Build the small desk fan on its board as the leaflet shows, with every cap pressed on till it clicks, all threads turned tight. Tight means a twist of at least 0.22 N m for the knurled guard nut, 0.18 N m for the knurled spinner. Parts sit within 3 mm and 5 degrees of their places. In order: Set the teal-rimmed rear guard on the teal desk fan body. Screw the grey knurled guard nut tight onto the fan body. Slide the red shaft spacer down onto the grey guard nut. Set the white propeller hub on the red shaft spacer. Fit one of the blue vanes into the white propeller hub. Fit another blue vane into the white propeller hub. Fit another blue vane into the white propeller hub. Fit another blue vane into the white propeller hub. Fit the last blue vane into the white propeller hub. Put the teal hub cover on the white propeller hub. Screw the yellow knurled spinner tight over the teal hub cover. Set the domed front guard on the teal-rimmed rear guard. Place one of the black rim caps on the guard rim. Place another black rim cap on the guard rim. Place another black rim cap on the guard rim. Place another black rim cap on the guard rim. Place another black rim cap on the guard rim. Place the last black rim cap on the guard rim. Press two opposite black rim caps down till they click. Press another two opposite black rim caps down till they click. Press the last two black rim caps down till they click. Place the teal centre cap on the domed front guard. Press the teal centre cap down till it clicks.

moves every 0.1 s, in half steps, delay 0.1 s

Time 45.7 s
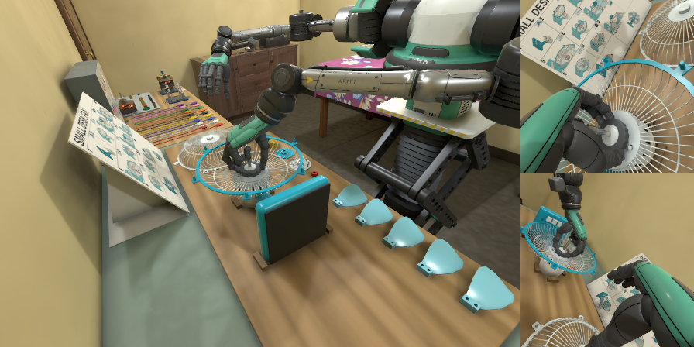C535 R463550437494591458487458410096t515488623i521606624m504606625r487607622l472604602e537517522 L484574371500600500600500491041t516484624i524429625m506427625r490460561l479460555e582524325

L500498500500514500500
L500500500500528500500t502457485r500499497l500499498
L502500501502534501500e502500496
L501500503502536501500
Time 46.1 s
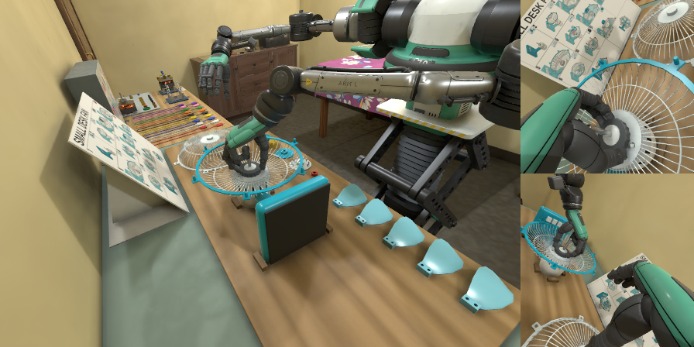C535 R463550437494591458487458410096t515488623i521606624m504606625r487607622l472604602e537517522 L484574370500600499598500479041t521485624i523429625m506428625r490459558l479460553e583524325

L503500504500536500500t496456485r499499499l500499498
L503500504500536500500t493456485m500521492
L505500504500528500500
L505500504502520501500t489456484m500520492r500498499
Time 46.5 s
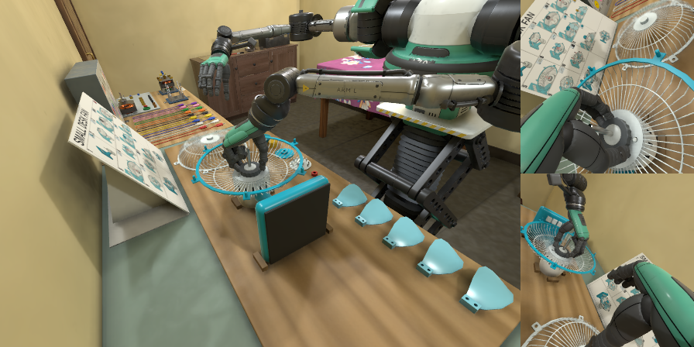C535 R463550437494591458487458410096t515488623i521606624m504606625r487607622l472604602e537517522 L484574370500600500591500458041t525485624i523428625m505430625r490458556l478459551e583525325

L504500506502516501500
L504500506501516498500t486456484
L505500504501518498500
L505500504500518500500t484456484
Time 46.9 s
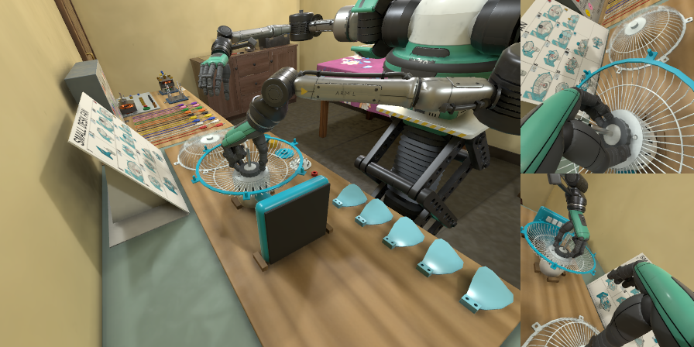C535 R463550437494591458487458410096t515488623i521606624m504606625r487607622l472604602e537517522 L484574370500600500587500451040t526484624i522428625m504430625r490457556l478459551e582526326

L500498500500498500500
hold
Lt483456484
hold
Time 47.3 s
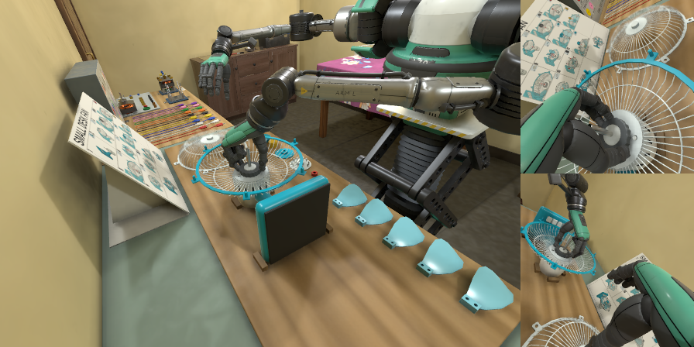C535 R464550437494591458487458410096t515488623i521606624m504606625r487607622l472604602e537517522 L484574370500600500588500452041t524484624i522428625m504430625r490457556l478459551e582526326

hold
Lt491466491i500517496m502515495
L500498500t495490499i500505499m501504499
Lt500501500i500499500m500499500
Lt499501500i499499500
Lt498501500i500498500m499498500
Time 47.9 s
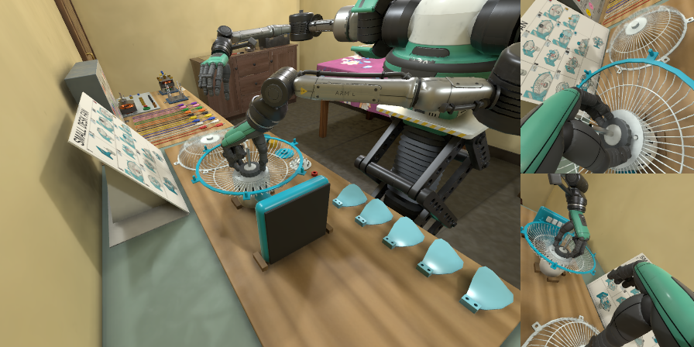C535 R463550437494591458487458410096t515488623i521606624m504606625r487607622l472604602e537517522 L484574370500600500588500452043t526486625i522427625m504429625r490457556l478459551e582526326

L502498501t498501500i500498500m500497500
Lt496504500i500494500m500493500r500501502l500501501
Lt492508500i501489500m501488500r500502503l500501503
Lt491507500i501490500m502488500r500502507l501502506
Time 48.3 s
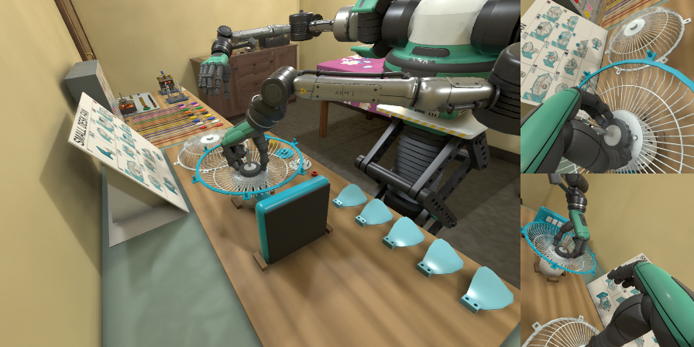C535 R463550437494591458487458410096t515488623i521606624m504606625r487607622l472604602e537517522 L484574370500600500587500451048t525488624i522425625m504426625r490457556l478459551e582526326

Lt494503500r500500504
L500498500t497499500r500500502
L500486500r500500502l500500502
L500472500
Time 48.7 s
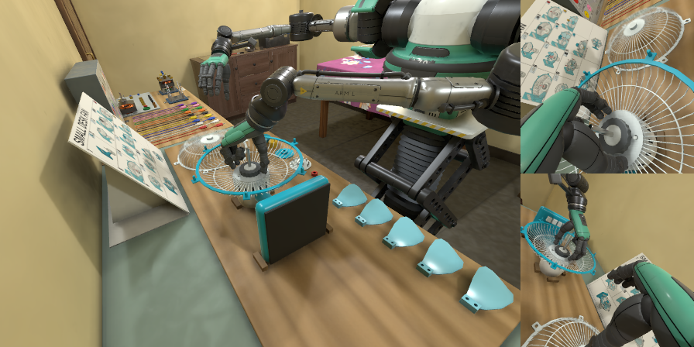C535 R463550437494591458487458410096t515488623i521606624m504606625r487607622l472604602e537517522 L484574370500600500587500450066t516494625i523414626m506413625r490458562l479461556e582526326

L502468501r500500502l500500502
L502474501r500500502
L500484500l501500502
Lr500501501
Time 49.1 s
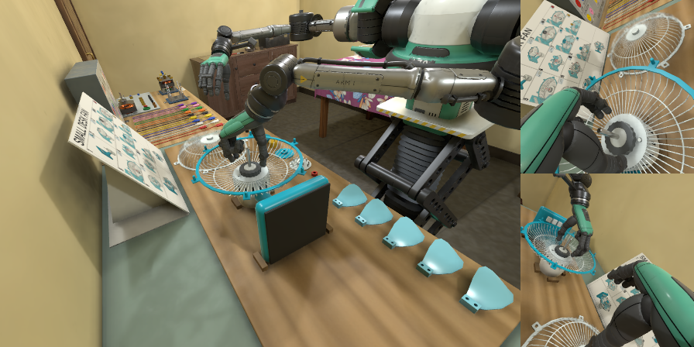C535 R463550437494591458487458410096t515488623i521606624m504606625r487607622l472604602e537517522 L484568370500600500587500450065t516493625i523414625m506413625r490459564l478461559e582524326

Lr500501501
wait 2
Lt499502500i499496500m500505499
Lt499508501i497490501m499522490
Lt499514500i494485500m499536472
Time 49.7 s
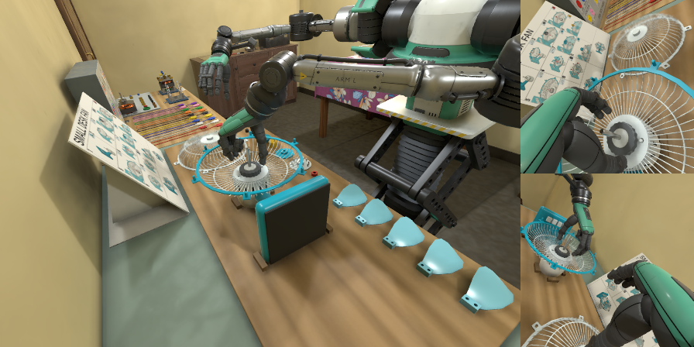C535 R463550437494591458487458410096t515488623i521606624m504606625r487607622l472604602e537517522 L484568370500600500587500450065t516493625i523414626m506413625r490460566l479461560e582524326

Lt500515498i493486498m500535460
Lt501510498i496491498m499519463
Li496495498m500507481
hold
